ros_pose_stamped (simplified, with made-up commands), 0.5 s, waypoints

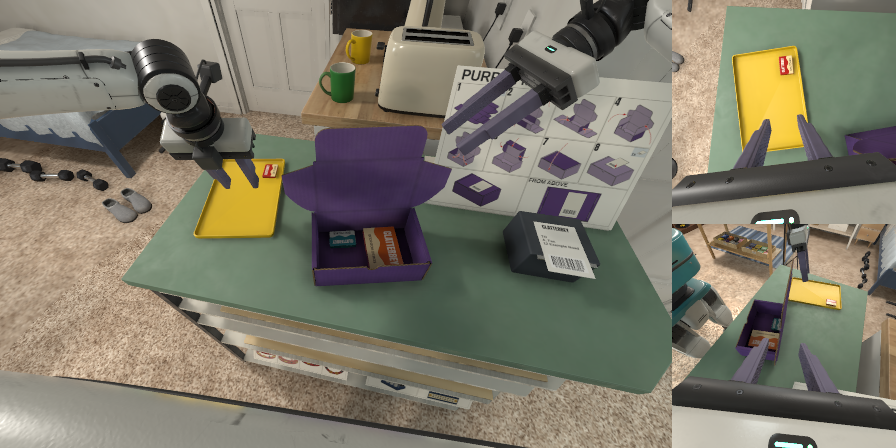R 573 -145 233, -21 67 -71, 97 24 -5, 55. L 533 263 114, 33 4 -94, 15 -99 1, 48. Base. Head 8 52. Camera 144 10 503, 61 8 -79, 13 -99 0
right_pose: {position: {x: 0.5726, y: -0.1449, z: 0.2333}, orientation: {x: -0.578, y: -0.721, z: -0.215, w: 0.315}}
right_gripper: {position: 0.0552}
left_pose: {position: {x: 0.5325, y: 0.2628, z: 0.1139}, orientation: {x: -0.983, y: -0.075, z: -0.168, w: 0.009}}
left_gripper: {position: 0.0479}
base: {forward: 0.0000, left: 0.0000, turn_left: 0.000}
head: {pan: 0.131, tilt: 0.908}

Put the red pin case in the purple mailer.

right_pose: {position: {x: 0.5727, y: -0.1450, z: 0.2329}, orientation: {x: -0.578, y: -0.721, z: -0.215, w: 0.316}}
left_pose: {position: {x: 0.6688, y: 0.2641, z: 0.0735}, orientation: {x: -0.983, y: -0.054, z: -0.174, w: 0.006}}
base: {forward: 0.0002, left: 0.0000, turn_left: 0.000}
